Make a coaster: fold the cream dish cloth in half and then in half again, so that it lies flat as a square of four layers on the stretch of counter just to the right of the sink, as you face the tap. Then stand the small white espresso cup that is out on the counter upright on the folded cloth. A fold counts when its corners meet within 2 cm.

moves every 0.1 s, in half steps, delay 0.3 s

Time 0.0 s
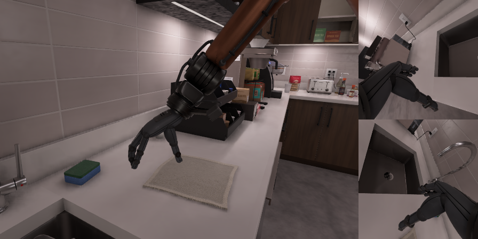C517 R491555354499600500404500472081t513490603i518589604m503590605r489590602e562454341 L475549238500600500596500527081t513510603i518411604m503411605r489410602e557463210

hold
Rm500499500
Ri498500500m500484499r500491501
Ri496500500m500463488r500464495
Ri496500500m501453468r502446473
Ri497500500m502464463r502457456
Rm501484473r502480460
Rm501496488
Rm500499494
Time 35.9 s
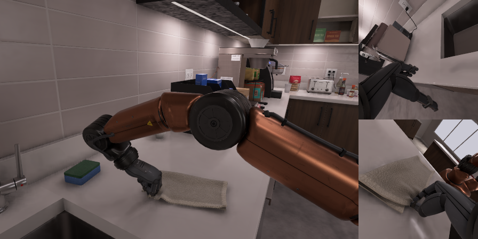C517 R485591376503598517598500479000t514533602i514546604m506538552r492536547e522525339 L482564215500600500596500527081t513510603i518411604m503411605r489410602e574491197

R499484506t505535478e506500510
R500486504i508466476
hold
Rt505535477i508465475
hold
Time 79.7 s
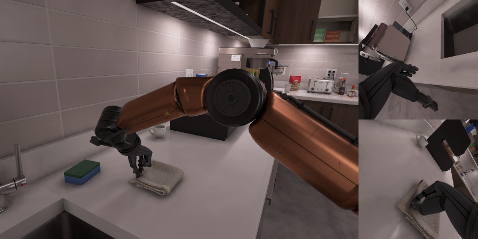C517 R474587395500600500549500587000t512532604i514545605m505537556r492535550e529517342 L481564215500600500596500527081t513510603i518411604m503411605r489410602e574491197

Rt500498500i500502500m500500502
R500498500i500499500
R497494494m500500502
R493490489500502500500t500502500i500499500
R490482494500504500500t501510498i501492498m500500499r500500499
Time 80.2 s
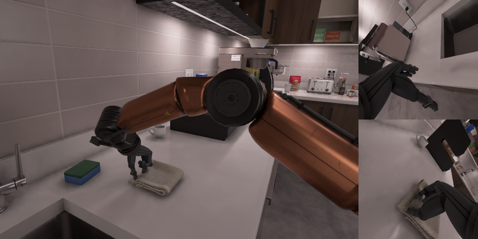C517 R474587395500600500549500587015t512520604i513559605m505537561r492534555e529517342 L481564215500600500596500527081t513510603i518411604m503411605r489410602e574491197

R487480502500504500500t501517496i502484496m500500497r500500497
R486492508500504500500t500498501i500501501m500500501r499500500
R488506509m500500502r500500501
R494508506i499509502m500500502
hold
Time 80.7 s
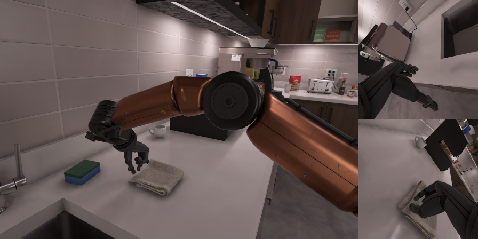C517 R471583394500600500551500586000t513532602i514548603m505536560r492534554e527518341 L481564215500600500596500527081t513510603i518411604m503411605r489410602e574491197

Rt500498500
hold
hold
hold
R500502500
R501514503500502500500
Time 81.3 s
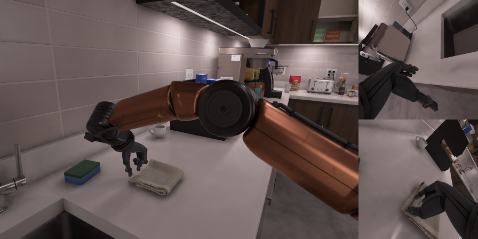C517 R470584395500600500551500586013t513521605i513558605m505536562r492534555e526521341 L481564215500600500596500527081t513510603i518411604m503411605r489410602e574491197

R501526505500504500500
R500530507500504500500
R500528507
R502516504502502501500
hold
hold
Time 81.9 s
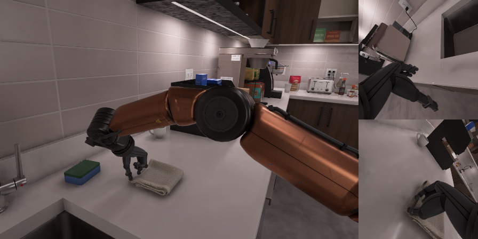C517 R470589396500600500553500585013t513521605i513558605m505536562r492534555e524524342 L481564215500600500596500527081t513510603i518411604m503411605r489410602e574491197

R502506501
hold
Rt501501500
hold
Ri499501501
Rt501507500i500497501
R501506503t500506500i500496500
R502506504t500506500i500493500
R502506504498500499500t500506500i501493500
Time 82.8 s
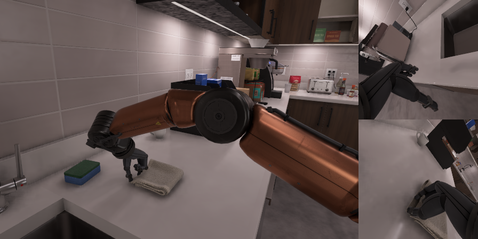C517 R470590397499600500554500584014t512520605i513557605m505536562r492534555e524525342 L482564215500600500596500527081t513510603i518411604m503411605r489410602e574491197

R503504502t500506500i501494500
R503506502t500506500i501492500
Rt500506499i501492499
R503506502t500508499i501492498
R502506504t501512496i502488496
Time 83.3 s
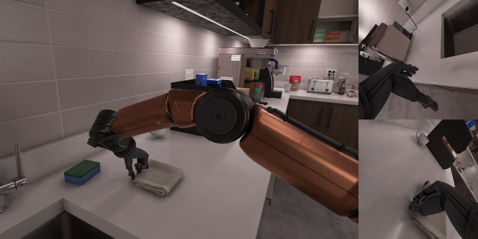C517 R470590398500600500554500584003t512528605i513550606m505536562r492534555e525525343 L482564215500600500596500527081t513510603i518411604m503411605r489410602e574491197

R502504504t503528488i505473487m500500498r500500498
Rt506539476i508464475m500500497
R502504501t508541472i510461469r500500497
Ri509462470m500500497
Rt508540473r500500498
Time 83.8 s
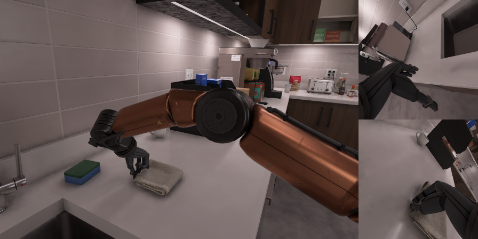C517 R471590399500600500554500584000t512532605i514544605m505536562r492534555e525525343 L482564215500600500596500527081t513510603i518411604m503411605r489410602e574491197

Rm500500497r500500498
R502502501r500500498
R503492499m500500497r500500498
R504482498r500500498
R504474498m500500498r500501498
R505472499m500501498
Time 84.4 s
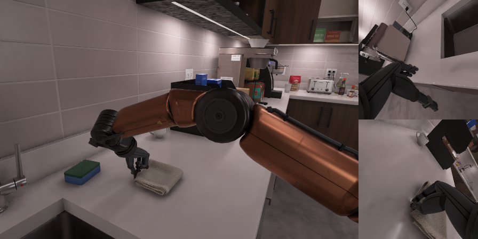C517 R471590399500600500554500584000t511534604i514543605m505537556r492534551e525525343 L481564215500600500596500527081t513510603i518411604m503411605r489410602e574491197

R504476498r500501499
R503480499r500501499
R502488501
hold
Rr499501499
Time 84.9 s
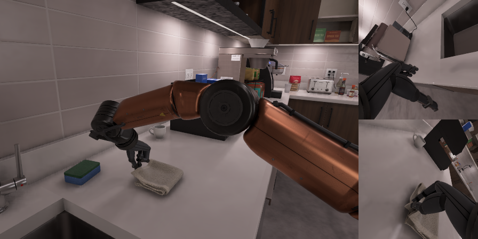C517 R472584398500600500554500584000t511534604i514543605m505537553r492535548e527521343 L481564215500600500596500527081t513510603i518411604m503411605r489410602e574491197

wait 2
R512486495
R525472489
R533464487
R535466488
R536472486
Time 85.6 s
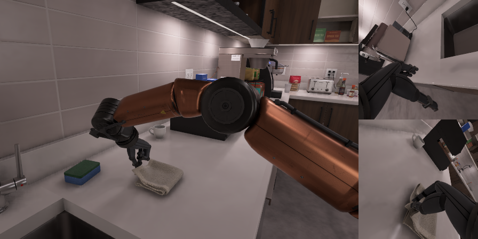C517 R473582398500600500554500584000t511534604i514543605m505538553r491536547e528519343 L481564215500600500596500527081t513510603i518411604m503411605r489410602e574491197

R538478483
R535480483
R529484489
R517490494
hold
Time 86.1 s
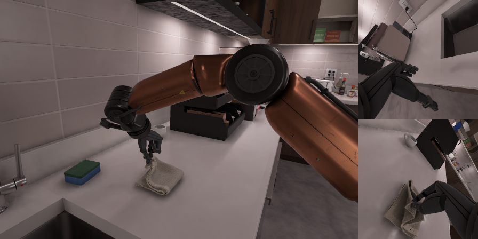C517 R483574394500600500554500584000t511534604i514543605m505538553r491536547e537507341 L481564215500600500596500527081t513510603i518411604m503411605r489410602e574491197

hold
hold
R500500500
hold
hold
R512484495
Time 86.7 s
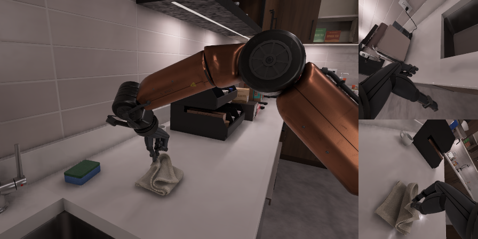C517 R487572392500600500554500584000t511534604i514543605m505538553r491536547e541503340 L481564215500600500596500527081t513510603i518411604m503411605r489410602e574491197

R524468491
R533462487
R537468484
R541482485
R544492484
R541498485
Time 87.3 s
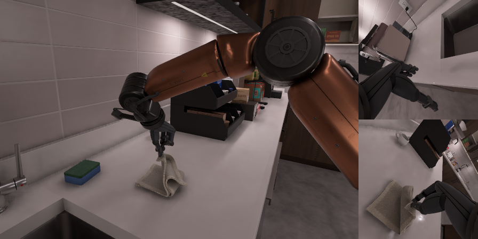C517 R492566390500600500554500584000t511534604i514543605m505538553r491536547e546498339 L482564215500600500596500527081t513510603i518411604m503411605r489410602e574491197

R533500487
R518500492
hold
hold
hold
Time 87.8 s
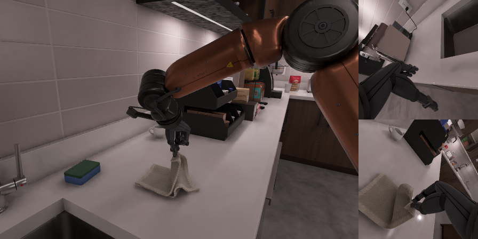C517 R502564387500600500554500584000t511534604i514543605m505538553r491536547e556492337 L482564215500600500596500527081t513510603i518411604m503411605r489410602e574491197

hold
hold
R484502500
R467506502
R456510504
R455512506
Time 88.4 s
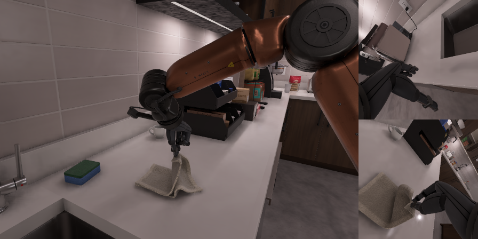C517 R502564386500600500554500584000t511534604i514543605m505538553r491536547e556491337 L482564215500600500596500527081t513510603i518411604m503411605r489410602e574491197

R457516510
R461520515
R466524515
R469524514
R471526513
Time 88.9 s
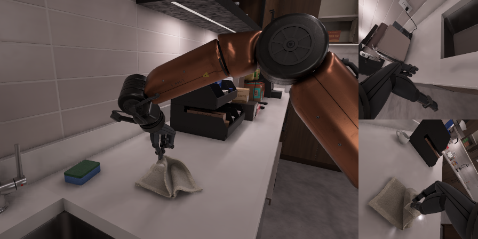C517 R490568388500600500554500584000t511534604i514543605m505538553r491536547e546498338 L481564215500600500596500527081t513510603i518411604m503411605r489410602e574491197

R476526514
R480524511
R483520509
R491512504i509462470
hold
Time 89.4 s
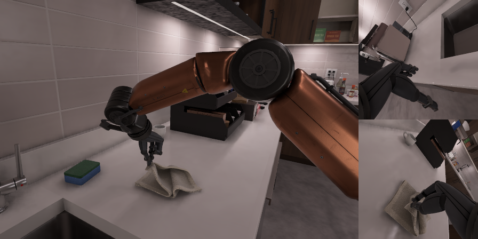C517 R482575392500600500554500584000t511534604i514543605m505538553r491536547e537506340 L481564215500600500596500527081t513510603i518411604m503411605r489410602e574491197

hold
hold
hold
R494512506
R488526509
R488532509
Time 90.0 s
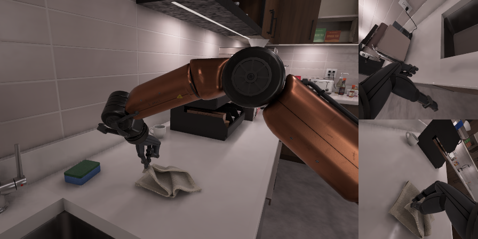C517 R480577393500600500554500584000t511534604i514543605m505538553r491536547e535509341 L481564215500600500596500527081t513510603i518411604m503411605r489410602e574491197

R491530508
R493526508
R494522506
R496514502
R500504500
